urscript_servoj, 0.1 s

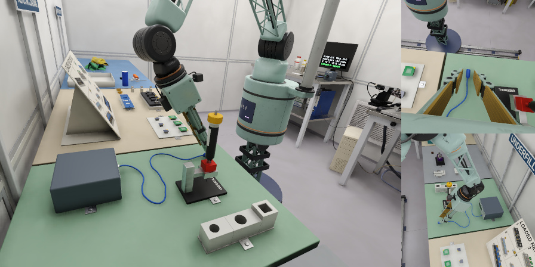R joints -25 51 101 16 56 15, 578 343 64, -50 3 -86, 5 100 0, 36. Torso joints 149. Camera 897 906 394, -43 -80 -42, -90 43 10
servoj([-0.4359, 0.8898, 1.7649, 0.2874, 0.9838, 0.2626])
rq_move(203)
set_torso([0.149])

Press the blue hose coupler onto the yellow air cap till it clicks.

servoj([-0.4375, 0.8880, 1.7686, 0.2872, 0.9767, 0.2657])
